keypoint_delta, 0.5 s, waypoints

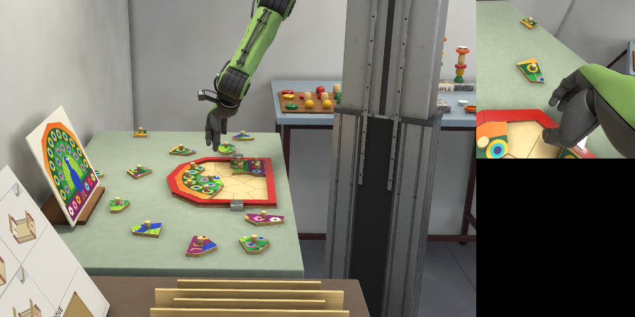R -63 562 1686, -9 99 -4, -21 2 98, 36, tips 15 22 124, 24 72 126, 6 72 125, -10 41 66. Base. Camera 1404, 0 34 94, 100 -1 0

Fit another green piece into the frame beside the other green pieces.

R402499593524502507480497498t500500500i500500500m500501500r500500500 B500500500
